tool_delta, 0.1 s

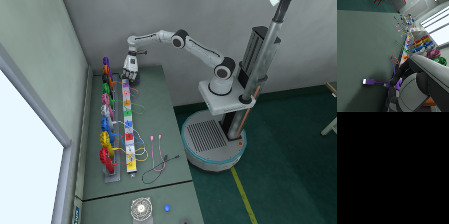R -318 1098 1256, -34 94 -11, 19 -5 -98, 0, tips 25 52 154, 26 80 157, 9 62 95, -14 59 84, -31 58 76. Base. Camera 1137, -1 77 64, 100 1 0

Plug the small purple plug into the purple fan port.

R500499504501499500500t501503499i500497499m500500501r500500500l501500500 B500500500
